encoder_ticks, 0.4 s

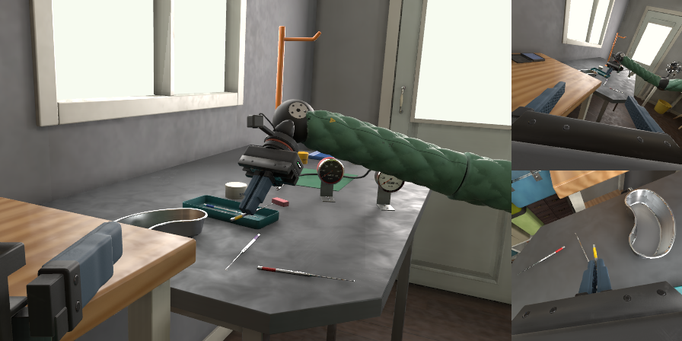R joints 45 46 -31 83 -84 82 -58, 884 -374 64, 16 70 -69, 97 -23 -1, 4. L joints 31 -3 20 107 75 -99 137, 797 208 206, 35 -93 -8, -93 -35 5, 110. Torso joints 604. Camera 582 380 305, 35 -91 -21, -93 -37 4
2557,2575,1696,2990,1092,2976,1383,4,2398,2016,2281,3269,2904,919,3603,110,604

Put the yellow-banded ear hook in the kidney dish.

2639,2479,1659,2868,998,2913,1447,0,2398,2017,2281,3271,2904,919,3605,110,603
